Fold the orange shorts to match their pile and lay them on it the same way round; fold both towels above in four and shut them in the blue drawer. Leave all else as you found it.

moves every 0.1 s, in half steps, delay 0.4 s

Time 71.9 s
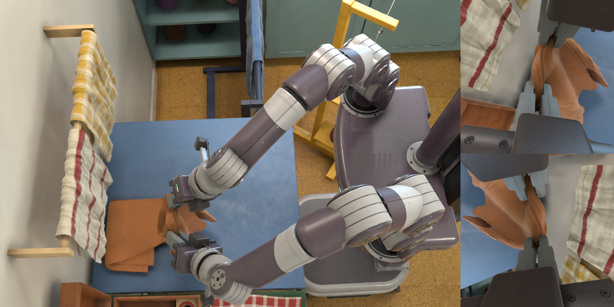C566 R454767344444583498420445475008e537710391 L454774328442559556580555524011e544706318

R524528516497506494500 L521528514497506494500
R529534513497506494500 L527534514497508494500
R535540513497506494500 L533538513497508494500
R539540515497508494500 L535538513495506494500
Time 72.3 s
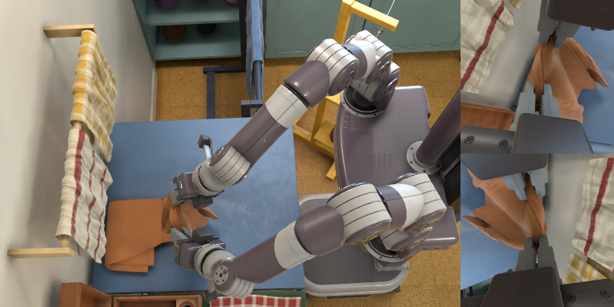C566 R455771347444583498420445475008e538709393 L456778331442559556580555525011e544707318

R543540514497508494500 L537536513495506494500
R542540516495506494500 L539536515495506494500
R540538517493506495500 L537536515493506495500
R542538518491506495500 L538536517491506495500
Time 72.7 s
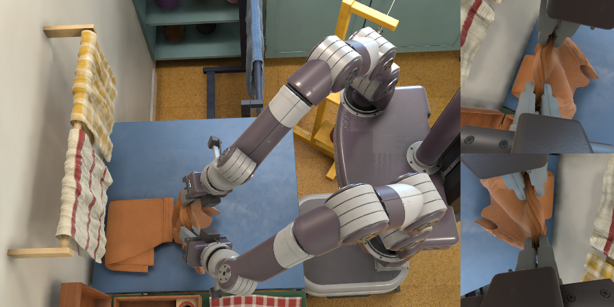C566 R461779350447585499417448480008e540708394 L461786334448563558583552520011e544708318

R544538518491504495500 L540534518492504497500
R544538518493504495500 L542534518494504497500
R546538520493504495500 L544534518493506495500
R544538520494504497500 L542534516491506495500
